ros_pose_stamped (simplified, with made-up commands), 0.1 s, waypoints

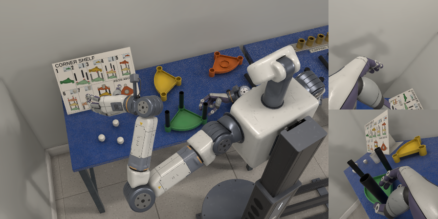R 416 -1 100, -23 87 -44, 97 26 -1, 39, tips 15 20 124, 24 73 126, 7 74 126, -10 40 65, -22 40 59. L 394 500 617, 89 -9 -45, -11 -99 -3, 96, tips 15 12 123, 21 -106 124, 4 -106 125, -13 -107 122, -28 -104 102. Base. Camera -434 703 1632, 51 -28 -81, -52 -86 -3
right_pose: {position: {x: 0.4159, y: -0.0005, z: 0.0999}, orientation: {x: -0.518, y: -0.671, z: -0.322, w: 0.422}}
right_gripper: {position: 0.0390}
right_thumb: {thumb_x: 0.0148, thumb_y: 0.0197, thumb_z: 0.1242}
right_index: {index_x: 0.0238, index_y: 0.0735, index_z: 0.1255}
right_middle: {middle_x: 0.0069, middle_y: 0.0738, middle_z: 0.1257}
right_ring: {ring_x: -0.0098, ring_y: 0.0405, ring_z: 0.0647}
right_little: {little_x: -0.0217, little_y: 0.0396, little_z: 0.0585}
left_pose: {position: {x: 0.3942, y: 0.4999, z: 0.6168}, orientation: {x: 0.849, y: -0.055, z: 0.526, w: 0.016}}
left_gripper: {position: 0.0960}
left_thumb: {thumb_x: 0.0150, thumb_y: 0.0120, thumb_z: 0.1231}
left_index: {index_x: 0.0211, index_y: -0.1057, index_z: 0.1242}
left_middle: {middle_x: 0.0040, middle_y: -0.1062, middle_z: 0.1253}
left_ring: {ring_x: -0.0126, ring_y: -0.1069, ring_z: 0.1215}
left_little: {little_x: -0.0282, little_y: -0.1044, little_z: 0.1022}
base: {forward: 0.0000, left: 0.0000, turn_left: 0.000}

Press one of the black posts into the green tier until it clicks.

right_pose: {position: {x: 0.4160, y: -0.0020, z: 0.1092}, orientation: {x: -0.518, y: -0.671, z: -0.322, w: 0.422}}
right_gripper: {position: 0.0400}
right_thumb: {thumb_x: 0.0149, thumb_y: 0.0188, thumb_z: 0.1243}
right_index: {index_x: 0.0237, index_y: 0.0740, index_z: 0.1255}
right_middle: {middle_x: 0.0069, middle_y: 0.0742, middle_z: 0.1257}
right_ring: {ring_x: -0.0099, ring_y: 0.0405, ring_z: 0.0661}
right_little: {little_x: -0.0216, little_y: 0.0397, little_z: 0.0584}
left_pose: {position: {x: 0.3945, y: 0.5001, z: 0.6163}, orientation: {x: 0.849, y: -0.055, z: 0.526, w: 0.016}}
base: {forward: -0.0002, left: -0.0006, turn_left: 0.000}
